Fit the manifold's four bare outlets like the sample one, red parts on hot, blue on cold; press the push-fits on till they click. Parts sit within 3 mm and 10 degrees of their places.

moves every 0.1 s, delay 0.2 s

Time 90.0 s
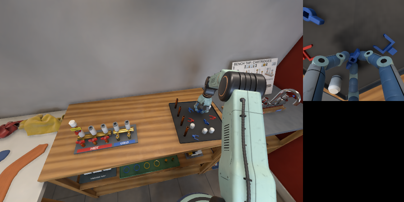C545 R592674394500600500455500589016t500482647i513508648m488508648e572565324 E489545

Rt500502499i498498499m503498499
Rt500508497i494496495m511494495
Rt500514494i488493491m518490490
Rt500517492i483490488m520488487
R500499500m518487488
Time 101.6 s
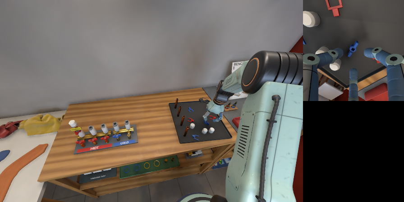C545 R596663368500600500589500545048t500468646i528516647m472516646e572543308 E489545

R500523501t500504500i495497499m504498500
R500519500t500504500i495497499m504498500
R500513500t500504500i495497500m504498500
R500506500t500504500m504498500
Rt500504500i496498500m504497500
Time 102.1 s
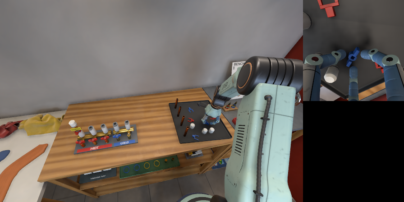C545 R596673368500600500589500546032t500476646i520512646m478513646e573549312 E489545

R500500499500501500500t500504500i496497500m504497500
Rt500504500i496497500m504497500
Rt500504500i496497500m504498500
Rt500504500i495497500m504498500
Rt500499500i499500500m504497500
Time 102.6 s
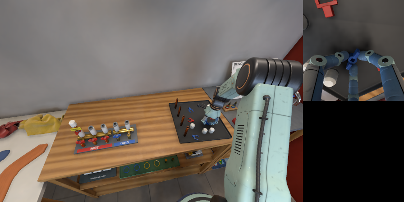C545 R596674368500600500589500545020t500482646i515508647m484509647e573549313 E489545

Rm504497500
Rm505497499
Rt500501499i499499499m501499499
Rt500507497i491495496m507496496
Rt500513495i485491492m512492492
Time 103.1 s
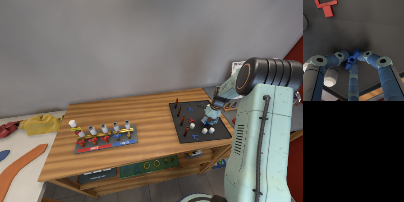C545 R596674368500600500589500545016t500480647i513508647m488507647e573549313 E489545

R500499501t500512495
R499493500500498500500m512493493
R497484499500496500500t500511495i488491492
R491472497500493500500m513493493
R482464494500490500500t500512495i487490492
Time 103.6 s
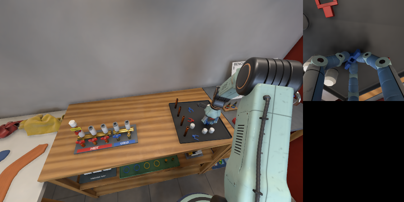C545 R595672368500600500588500547012t500483646i510508646m490506645e573547311 E489545

R471465489500488500500t500513494i486490491m514492492
R462470487499487500500t500514493i485489490m515491490
R457476485499487500500t500515493i484488489m516490490
R454481485500487500500
R452485484500487500500
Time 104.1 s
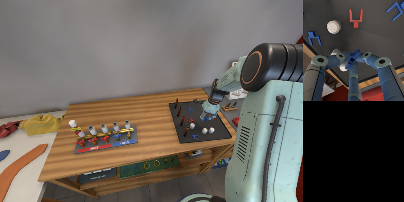C545 R581655363500600500577500564012t500483646i510507646m490506645e562533300 E489545

R452489484499487501500
R451491484499487501500
R452494485499487501500
R450495485499487501500
R450496485500487500500
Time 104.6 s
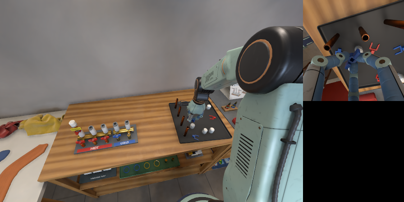C545 R555648354501600500559499581011t500483646i510507646m491506645e550526290 E489545

R450498485500487500500
R450499486500487501500
R450501486499487501500
R450502486499487501500
R450503487500487501500t500515492i484487489m514490490
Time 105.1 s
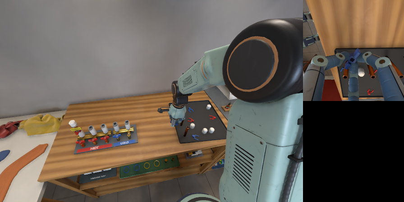C545 R527647346501600501537499593011t500483646i510507646m491506645e540523285 E489545

R449503487500487501500
R449504488499487501500
R449505489499487501500
R449507490500487501500
R449508492500487501500
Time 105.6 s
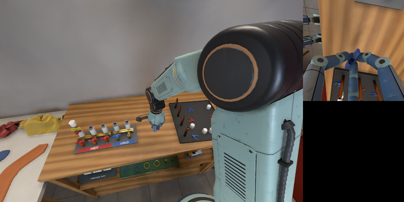C545 R500648339501600500513500599011t500483646i511507646m490506645e529526285 E489545

R450509495500487501500
R450511497500488501500
R456512502500489501500
R466512507500491501500
R479510509500493501500
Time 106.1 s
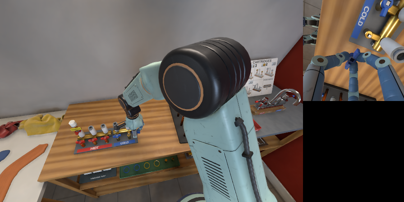C545 R472653335501600500490500599011t500483646i511507646m490506645e515533289 E489545

R491507508500496501500
R498503505
hold
hold
hold
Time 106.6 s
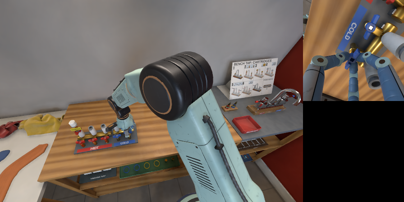C545 R464657339500600500481500598011t500483646i511507646m490506645e511538292 E489545

R500501501500497501500
R500503501499493503500m513490491
R500505501498493503500
R500506500499496501500
R500506500
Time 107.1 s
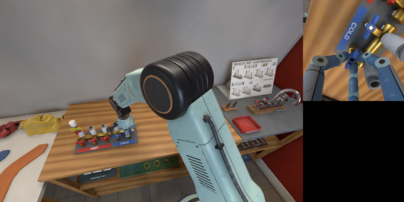C545 R465658339498600499475500597011t500483646i510507646m490506645e511538293 E489545

R500506500
R500506500
R500506500i485486489
R500506500
R500505500
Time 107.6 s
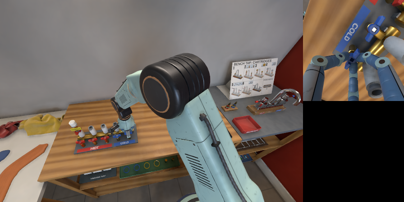C545 R464661339497600499473501596011t500482646i510507646m490505645e510540294 E489545

R499504500
hold
hold
Rt500511495i490491493m509494495
Rt500503499i498498499m502499499
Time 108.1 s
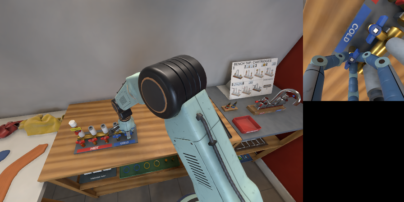C545 R464663339497600499473501596011t500482646i510506646m490505645e510540295 E489545

Rt500498500i501501500m499501500
R500501499t500496500i503502500m497502500
Rt500494500i508504500m493504500
Rt500494500i510504500m491505500
R500500500t500498500
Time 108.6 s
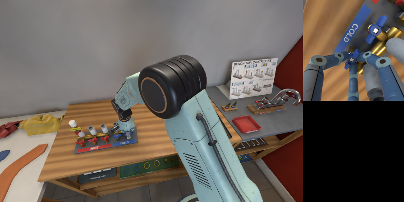C545 R464663339497600499473501596017t500479646i512508646m488507646e510540295 E489545

Rt500501500i504502501m496503501
R500498500
R500493499
R500488497i499500500
R501482492
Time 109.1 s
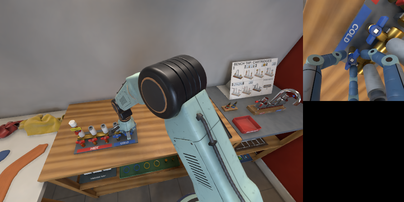C545 R464662339497600499473501596031t500477646i521512647m480512646e510540294 E489545

R503482486
R504487480
R505494479
R503498484
R501500491
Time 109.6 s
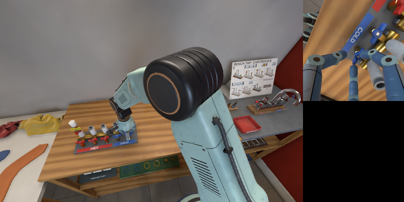C545 R466655332497600499473500596031t500477646i520512647m480512647e514533288 E489545

hold
hold
R507499503t500497500i502501500m498501500
R516497506t500493500i505503500m494503500
R528494511t500494500
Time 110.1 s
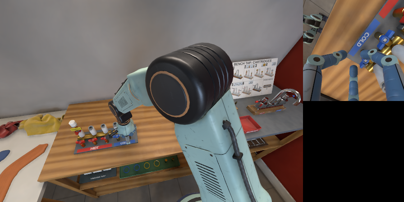C545 R467655329497600499473500596031t500477646i520512647m480512647e515532287 E489545

R538492516m496502500
R544492518500500499500
R547492519
R547493519
R548492520
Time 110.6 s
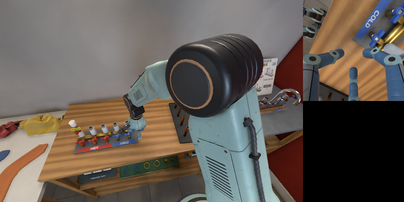C545 R485651336497600499473501596043t500471646i525515647m474515647e525528287 E489545

R547492520500499499500
R547493519
R548494520
R548494520501500498500
R548494520
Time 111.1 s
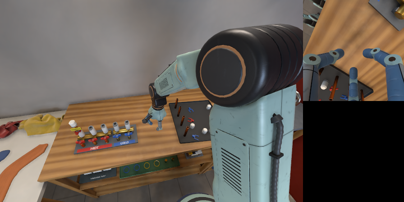C545 R512647347498600499472501596043t500471646i525515647m474515647e537526288 E489545

R547495520
R547496520
R547498520
R542501517500499499500
R533503514
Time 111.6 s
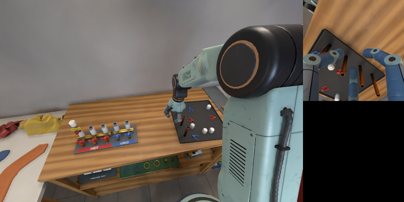C545 R538644358499600499472500596043t500471646i525515647m474515647e546527292 E489545

R522505509501500499500
R512507505
hold
hold
hold
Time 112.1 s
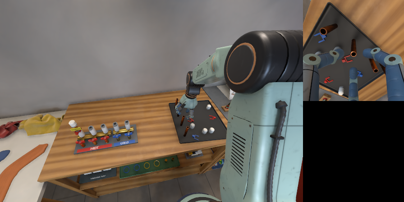C545 R551647364500600500471500596043t500471646i525515647m474515647e550530296 E489545

hold
R499508500t500504500i495497500m504497500
R498517501
R498525501t500504500m504497500
R499527500t500504500i495497500m505498500
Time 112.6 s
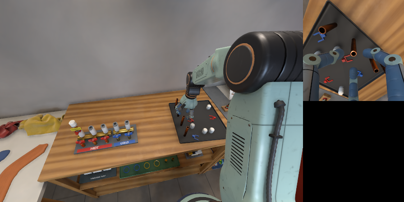C545 R551649364500600500471500596039t500472646i524514647m476514647e550531298 E489545

R500524499t500504500i495497500m505498500
R500515500t500504500i495497500m505498500
R500507500t500504500i495497500m505497500
Rt500504500i495497500m504497500
Rt500504500i495497500m505497500
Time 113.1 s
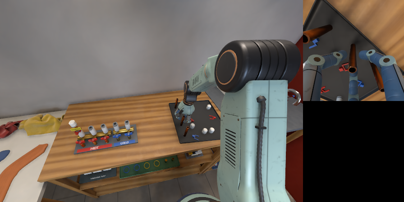C545 R551660364500600500471500596026t500478646i517510647m482511647e550535303 E489545

Rt500504501i495497500m505497500
Rt500504500i495497499m505497499
Rt500505500i495497500m505497500
Rt500502499i498499499m501499499
Rt500509496i489493493m511494494
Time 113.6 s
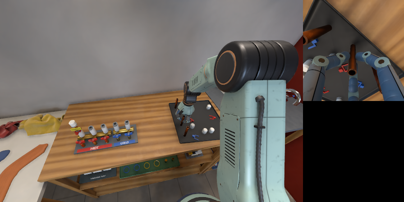C545 R551660364500600500471500596012t500484647i511506647m488507647e550535304 E489545

Rt500516491i479488485m520488486
Rt500522487i474485479m526485480
R500498500t500521488i475485481
R500492500i476486482
R499484500500499499500i477486482
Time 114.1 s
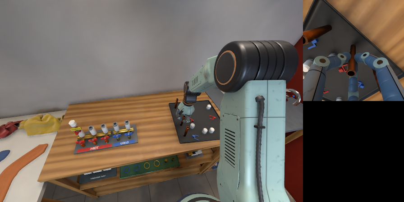C545 R551660364500600500471500596008t500486646i508505646m490506646e550535303 E489545

R494475499500498499500
R487469498500496500500
R473470495500493500500
R459473493500491500500
R452477492500490500500
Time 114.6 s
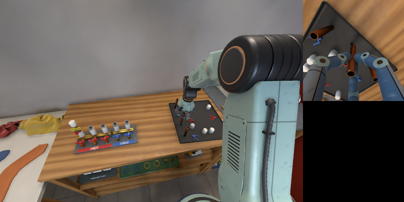C545 R547649363501600500467500594007t500486646i508505646m490506646e547529296 E489545

R450480492499490500500
R448482491499490501500
R448484492500490501500
R448485492500490500500
R447487491499490500500m524484481
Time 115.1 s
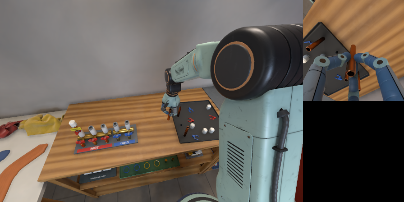C545 R520637359501600500450500586007t500486646i508505646m490506646e538526289 E489545

R448488491499490501500
R447488491500490501500
R447489491500490501500
R447490492500490501500
R447491492500490501500
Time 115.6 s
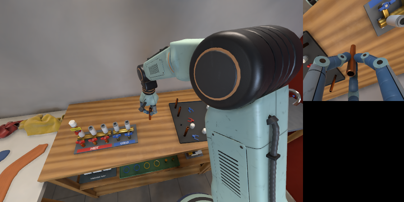C545 R491630354501600500434500575007t500486646i508505646m490506646e528527287 E489545

R447492491500490501500
R447492491500490500500
R446493491500490500500
R447495491499490501500
R446496491499490501500
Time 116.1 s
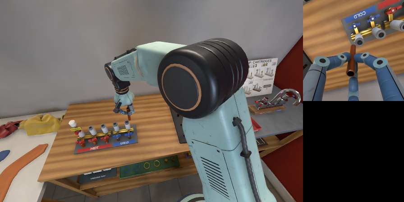C545 R462625349501600501421501561007t500486646i508505646m490506646e514533288 E489545

R447497492500490501500
R447498491500490501500i477487483m524484481
R447500491500490501500
R447503492500490500500
R452508493500491500500
